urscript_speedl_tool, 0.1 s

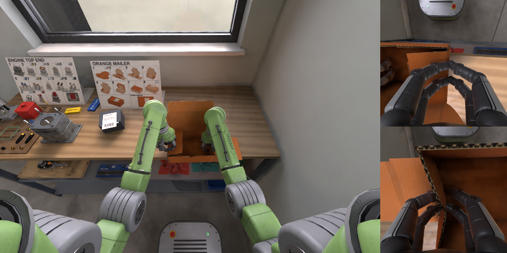R 104 701 407, 0 100 2, -100 0 -2, 0, tips 18 -7 146, 18 7 146, -18 6 145, -18 -8 145. L -103 628 370, 9 100 2, -100 9 -1, 0, tips 19 14 147, 18 4 141, -18 6 142, -18 16 147. Base. Head 0 52. Camera 1568, 0 79 62, 100 0 0

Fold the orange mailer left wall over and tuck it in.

speedl(in_tool([0.000, 0.000, 0.000, 0.00, 0.00, 0.00]), a=5) # right
rq_move(255) # right
set_thumb([0.000, 0.000, 0.000]) # right
set_index([0.000, 0.000, 0.000]) # right
set_middle([0.000, 0.000, 0.000]) # right
set_ring([0.000, 0.000, 0.000]) # right
speedl(in_tool([-0.002, 0.016, -0.021, 0.00, 0.00, 0.00]), a=5) # left
rq_move(255) # left
set_thumb([0.000, 0.078, 0.010]) # left
set_index([0.000, -0.099, 0.029]) # left
set_middle([0.000, -0.110, 0.029]) # left
set_ring([0.000, 0.078, 0.019]) # left
set_base([0.000, 0.000, 0.00])
set_head([0.00, 0.00])
